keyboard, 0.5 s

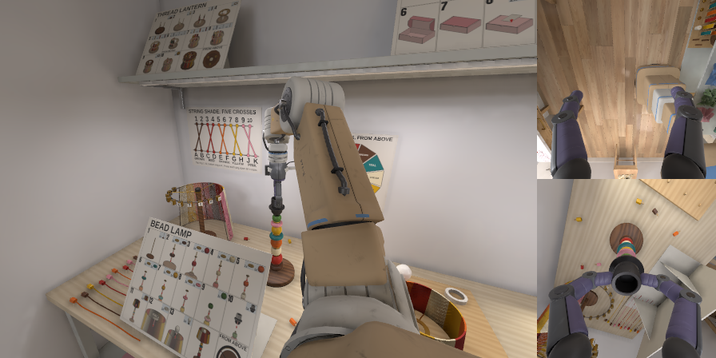R 30 309 640, 0 100 0, 2 0 -100, 32, tips 0 -24 130, 0 24 130. L -518 298 -282, 0 100 0, 36 0 93, 126, tips 0 75 146, 0 -74 147. Base. Head -69 19. Camera 594, 0 33 95, 100 0 0

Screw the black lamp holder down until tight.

R> e58 x15
